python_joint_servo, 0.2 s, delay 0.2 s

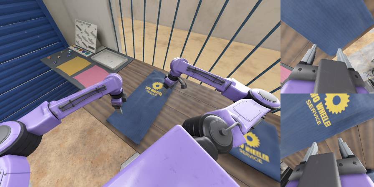R joints 108 107 73 125 -60 -108 48, 358 -450 124, 7 2 -100, 8 -100 -1, 70. L joints 92 -1 86 82 -54 -104 -12, 426 -118 121, -1 0 -100, -79 61 1, 70. Torso joints 728. Base. Head -35 52. Camera 112 -44 637, 50 -35 -79, -57 -82 0
right.servo_j([1.877, 1.870, 1.274, 2.180, -1.048, -1.880, 0.841])
right.gripper.move(0.070)
left.servo_j([1.607, -0.023, 1.495, 1.431, -0.947, -1.814, -0.211])
left.gripper.move(0.070)
torso.move(0.728)
base.move(0.000, 0.000, 0.000)
head.move(-0.611, 0.907)

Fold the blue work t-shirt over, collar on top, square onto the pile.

right.servo_j([1.865, 1.798, 1.270, 2.253, -0.995, -1.950, 0.765])
left.servo_j([1.569, -0.075, 1.540, 1.255, -0.967, -1.866, -0.500])
